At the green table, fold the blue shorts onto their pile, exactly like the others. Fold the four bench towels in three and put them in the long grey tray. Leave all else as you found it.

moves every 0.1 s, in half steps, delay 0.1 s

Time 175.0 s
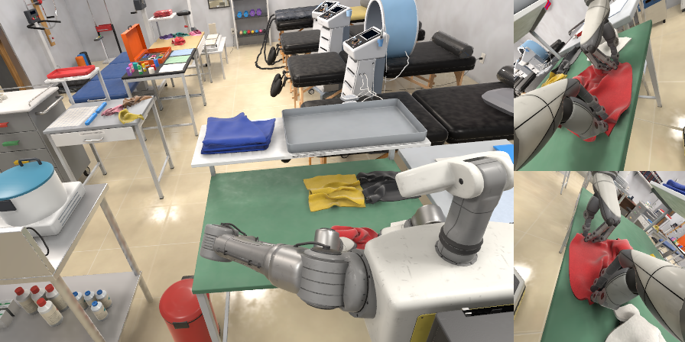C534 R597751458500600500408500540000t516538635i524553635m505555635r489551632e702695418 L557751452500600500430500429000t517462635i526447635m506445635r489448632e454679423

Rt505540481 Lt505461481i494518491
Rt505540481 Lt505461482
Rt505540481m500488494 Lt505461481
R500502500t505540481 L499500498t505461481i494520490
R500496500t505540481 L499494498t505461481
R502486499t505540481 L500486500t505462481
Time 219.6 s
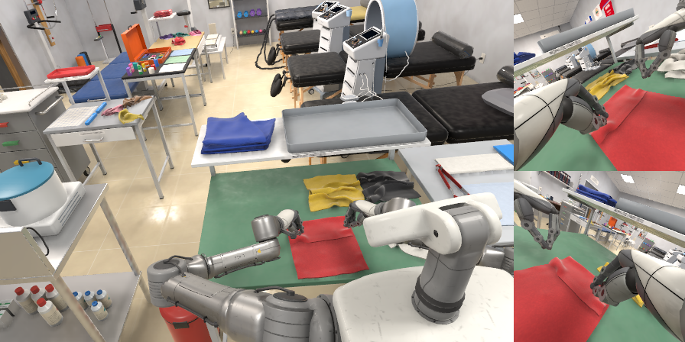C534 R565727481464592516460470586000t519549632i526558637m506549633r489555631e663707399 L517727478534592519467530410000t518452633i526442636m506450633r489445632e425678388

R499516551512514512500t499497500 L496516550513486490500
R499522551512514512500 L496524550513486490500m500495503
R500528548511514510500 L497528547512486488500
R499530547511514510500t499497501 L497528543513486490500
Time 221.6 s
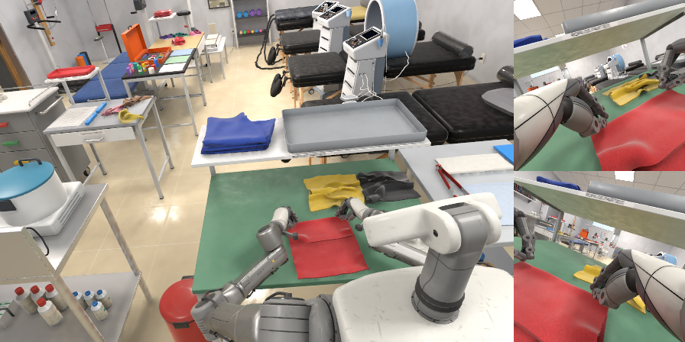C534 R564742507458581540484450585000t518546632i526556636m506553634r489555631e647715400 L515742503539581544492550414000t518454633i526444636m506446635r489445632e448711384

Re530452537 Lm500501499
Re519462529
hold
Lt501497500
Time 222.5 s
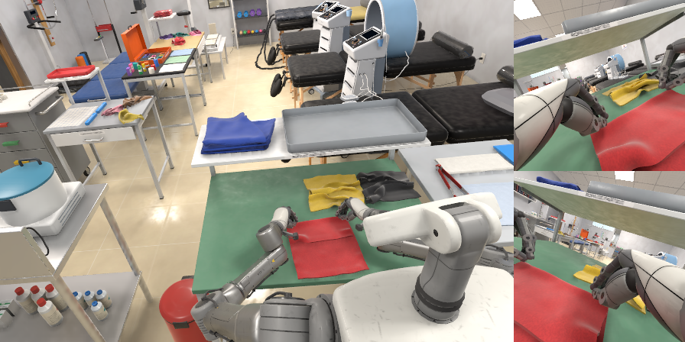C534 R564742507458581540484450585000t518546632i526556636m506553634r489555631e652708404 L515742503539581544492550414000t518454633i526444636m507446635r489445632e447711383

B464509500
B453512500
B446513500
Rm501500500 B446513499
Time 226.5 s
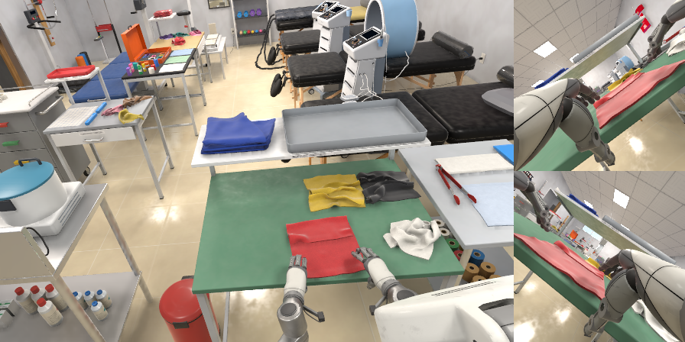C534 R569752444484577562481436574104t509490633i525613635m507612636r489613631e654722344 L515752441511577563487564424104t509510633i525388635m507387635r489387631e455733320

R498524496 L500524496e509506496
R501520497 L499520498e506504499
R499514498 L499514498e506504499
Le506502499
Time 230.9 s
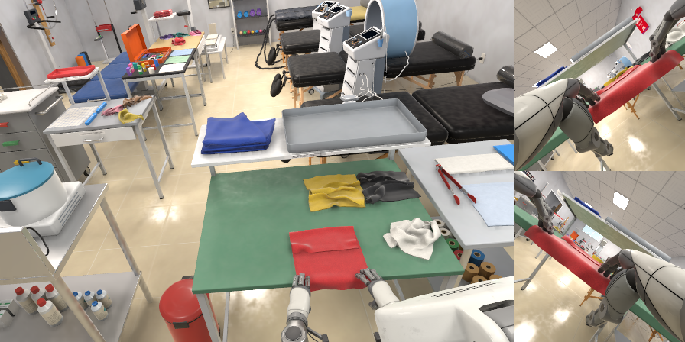C534 R569760429484575564481434573081t511505634i525602635m507602635r489601631e655727332 L516760429512575565487566426085t511495634i525390636m507398635r489399631e458737306

R500492500515500504500t500503500i500494500m500495500r500495500 L498490501516502497500t501497500m500505500r500505500
R499494503518500505500i500499500m500500501r500496500 L501488502518502496500i500497499m500504500r500505500
R498496505517500503500t500507500i500499500m500500501r500496500 L502494504515504495500t501489500i500501500m500501500r500499500e522508490
R497496508515500504500t500501500i500498500m500498500r500499500 L504500509514504496500t500499500i500497499r500501500
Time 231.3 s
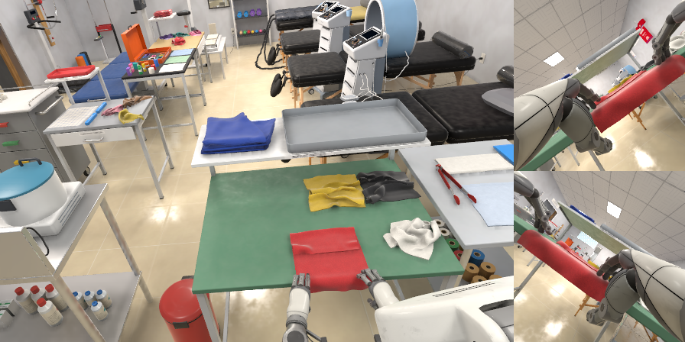C534 R569758430482567572484426565071t512509634i525596635m506597636r489593631e654728331 L517757430514567573487575435075t512490634i524392636m507405635r489404631e464739302

R496494511515500504500t500501500m500499499r500499500 L503502512515502495500i500500499m500501500r500502500e457482537
R496496515518500505500t500497500m500498500r500501500 L502498514518502496500i501501499e451476548
R496498515518500505500r500501500 L504496514516504497500i501505499e455476551
R496498515517500503500m500498500 L505496515515504495500e464478551
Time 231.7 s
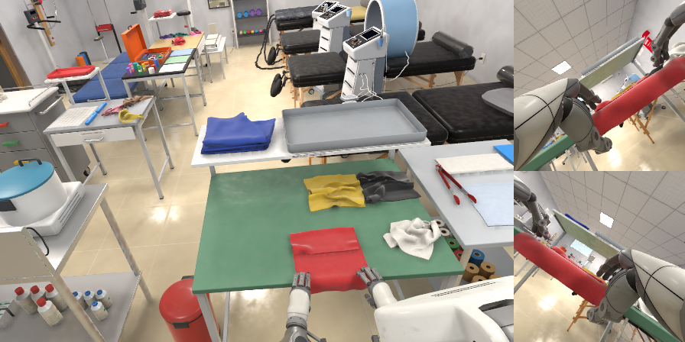C534 R568757434480557580487418555070t512509634i525594635m506595636r489594631e652728334 L517757434517557580488582444073t512491634i525398638m507406635r489406631e456735310

R495498518517500503500 L506496517515504495500i500502498e476480550
R496498520515500504500 L505498522516504497500i500503499e487482550
R495498522515498504500 L505498522516504497500i500502499e495484548
R495500518512498503500 L506500517514504496500i500503500
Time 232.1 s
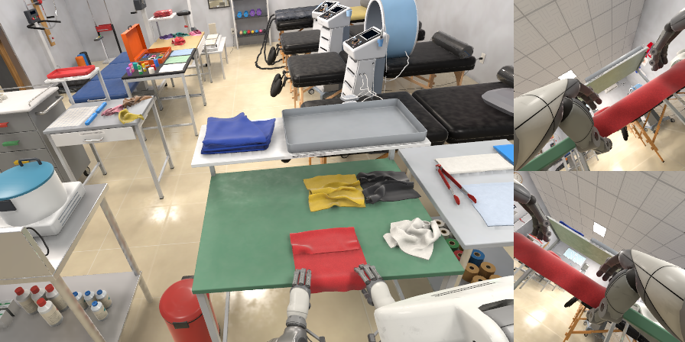C534 R567757438478546586489411545070t512508634i525594635m506594635r489594631e649727339 L519757438520546586489589455071t512492634i525402636m507406635r489406631e452732320

R495500513510500502500 L506498513510502498500t500499500i499500500
L502498505t500501500i500504500
hold
Lt500501500
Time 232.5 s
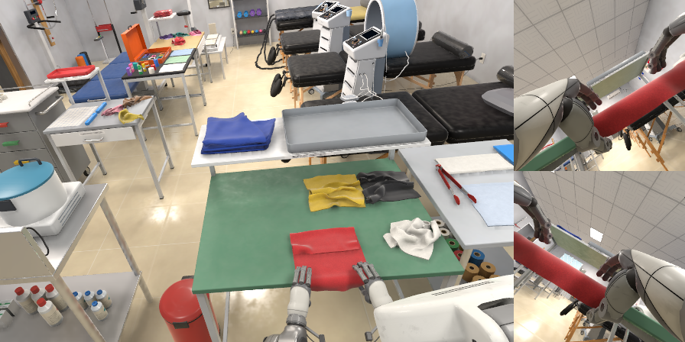C534 R566757440478542588490409541070t512508634i525594635m506594635r489594631e647727341 L519757440522542588490591459070t512492634i525406635m507406635r489406631e453731324

hold
Rt500502500i500498500m500498500r500498500 Lt500498500i500502500m500502500r500502500
R501498497t501505500i500494500m500495500r500495500 L501498497t501495500i500505500m500505500r500505500
R500496496m500495500 L500498496i500505500r500505500
R501496493t501505500i500495500m500495500r500495500 L499496494t501495500i500505500m500505500r500505500
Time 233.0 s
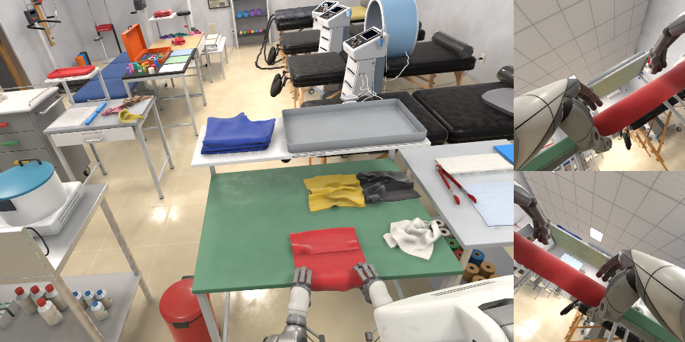C534 R566757440478542588490409541061t512512634i525589635m506589635r489590631e647727341 L519757440522542588490591459062t512488634i525411635m507410635r489410631e453731323

R501496493t501504500i500495500m500495500r500495500 L499496492t501496500i500505500m500505500r500505500
R501496493t501504500i500495500m500495500r500495500 L499496494t501496500i500505500m500505500r500505500
R501496493t501504500i500495500m500495500r500495500 L499496494t501496500i500505500m500505500r500505500
R501498493t501504500i500495500m500495500r500495500 L499496494t501496500i500505500m500505500r500505500
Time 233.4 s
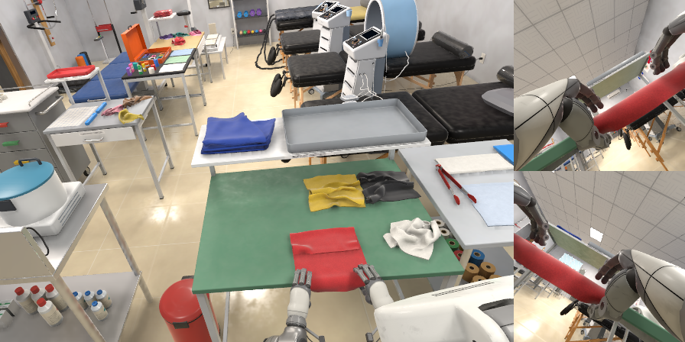C534 R566756439478543588490409541050t513517634i525583635m506583635r489584631e648727340 L519756439522543588490591459051t513483634i525417635m507416635r489416631e452731322

R501496493t501504500i500495500m500495500r500495500 L499496494t501496500i500505500m500505500r500505500
R501496493t501504500i500495500m500495500r500495500 L499496494t501496500i500505500m500505500r500505500
R502496495t501504500i500496500m500495500r500495500 L500496491t501496500i500505500m500505500r500505500
R502496495t501504500i500496500m500495500r500495500 L500496491t501497500i500505500m500505500r500505500
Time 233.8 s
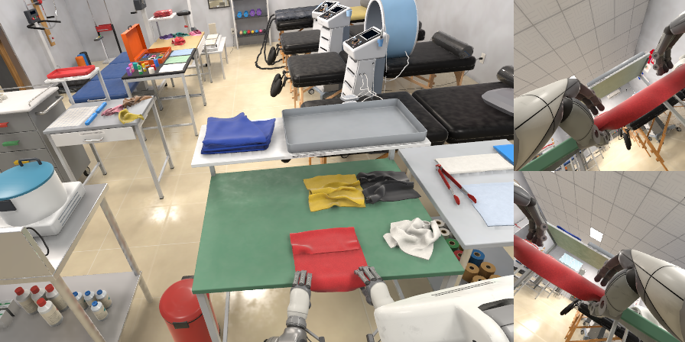C534 R567756438478543588490409541039t514522634i525577635m506576635r489577631e649727339 L519756438522542588490591459039t514478634i525424635m507423635r489423631e452731321

R501496493t501504500i500496500m500495500r500495500 L499496494t501496500i500505500m500505500r500505500
R501496493t501504500i500496500m500495500r500495500 L498496496i500505500m500505500r500505500
R499496494t501504500i500496500m500495500r500495500 L499496494t501496500i500505500m500505500r500505500
R500494496t501504500i500496500m500495500r500495500 L499494494t501496500i500505500m500505500r500505500
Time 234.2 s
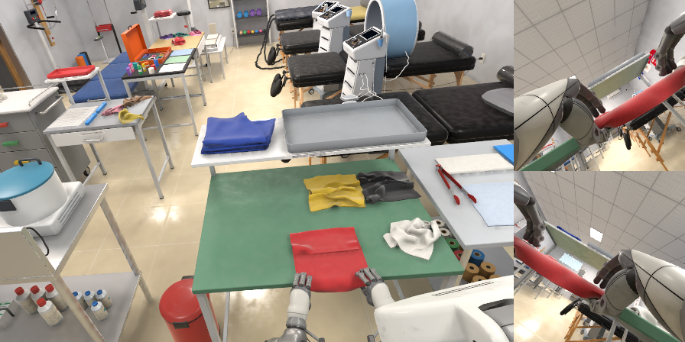C534 R567755437478543588489409541028t515527634i525571635m506570635r489570631e649727338 L519755437522543588490591459028t515474634i525430635m507429635r489429631e451731320

R500494496t501504500i500495500m500495500r500495500 L499494494i500505500m500505500r500505500
R502496495t501504500i500495500m500495500r500495500 L500494496t501496500i500505500m500505500r500505500
R501496493t501504500i500495500m500495500r500495500 L500496496i500505500m500505500r500505500
Rt501504500i500495500m500495500r500495500 L498496496t501496501i500505500m500505500r500505500
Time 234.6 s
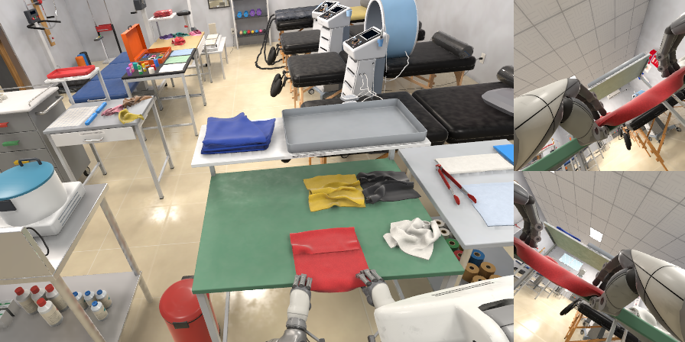C534 R567755436478542588490409541017t515532634i525565635m506564636r489564631e650727338 L519754436522542588490591459018t515470634i525436636m507436635r489436631e451731319

R499496494t501504500i500495500m500494499r500495500 L498496495t501496501i500506500m500505500r500505500
R499496494t501504500i500495500m500493499r500494500 L499494494t501495500i500506500m500506500r500505500
R501496493t501504500i500494500m500493499r500494500 L499494494t501494500i500507500m500506500r500505500
R502496495t501504501i500494500m500494500r500494499 L499496494t501493500i500507499m500506499r500505500
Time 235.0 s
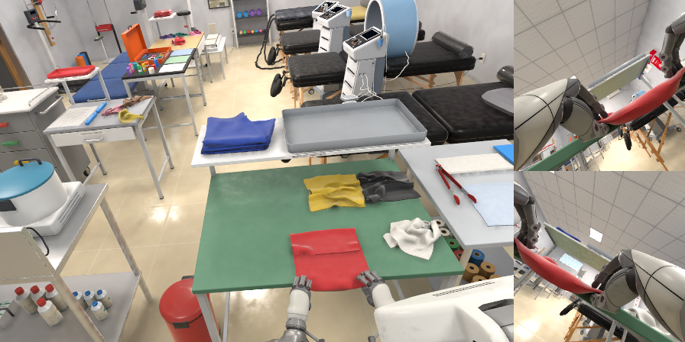C534 R567754435478542588489409541007t516536634i525560636m506559636r489558632e650727337 L519753435522542588490591459007t516465635i525442636m507442636r489442632e450731318

Rt501504500i500494499m500494499r500494499 L500498496t501494500i499507498m500507499r500505500
R501498497t501505500i500493499m500493499 Lt501492499r500505500
Rt501507500 Lt501489497i498507498m499504498
Rt501504499i499498499m500496498 L499498498t503475491i496514494m499508495
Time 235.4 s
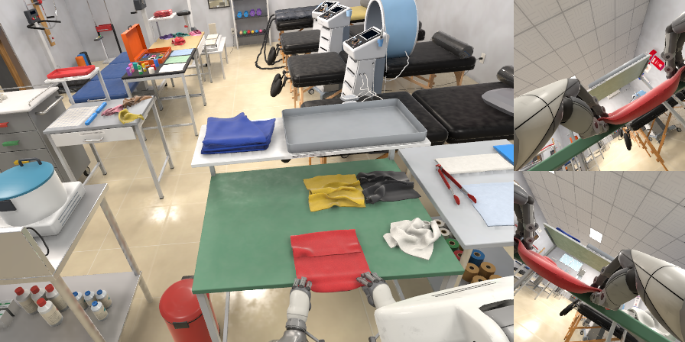C534 R567753434478542588489409541003t516537636i526555636m507556638r489553631e651727337 L519753434522542588490591459003t516463635i526445636m507444637r489448632e450731318

Rt502519493i497490496m499491495 Lt505463483i494522490m498512493
Rt504532486i495482492m498487493 Lt505459480i494522489m499514493
Rt505541480i494477489m498484492 Lt505459480
Rt505540481 Lt505460481i494522489
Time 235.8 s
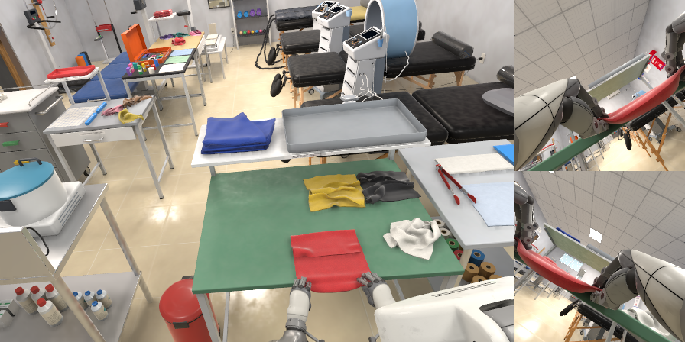C534 R567753434478542588489409541000t517539635i524555636m506556637r489553631e651727337 L518753434522542588490591459000t516461635i525446636m510445636r489449632e450731318

Rt505539481 Lt505460481
Rt505539481i495478489 Lt505460481
Rt505539481 Lt505459480
Rt505539481 Lt505459480
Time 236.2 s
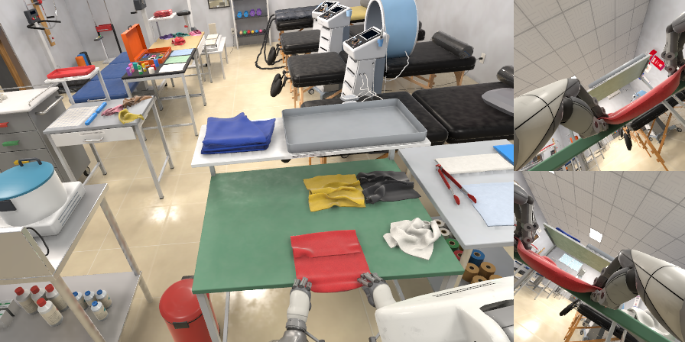C534 R567753434478542588490409541000t517539635i525554635m509557638r489553631e651727337 L518753434521542588490591459000t516462635i525447635m509445636r489449632e450731318

Rt505539481 Lt505459480
R499500498t505539481 L501498497t505459480
R500496491497500499500t505539481 L501496488498500501500t505459480
R500492480496500500500t505539481 L501492478495500502500t505459480
R502486464493500499500t505539481 L502484464492502501500t505459480
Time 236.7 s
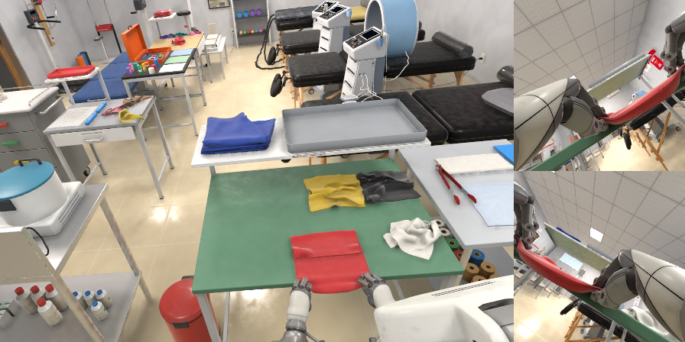C534 R567753433478544587489410543000t517539635i525553635m509557638r489552631e652728335 L519753432521544587489590457000t516462635i525447635m509445636r489449632e450732315

R503480453490500498500t505539481 L504480455490502502500t505459480
R502480451488500497500t505539481 L502480451488500503500t505459480e511516436
R502482451488500497500t505539481 L504482450488500503500t505460480m496513493
R502482446488502497500t505539481 L502482446487498501500t505460480
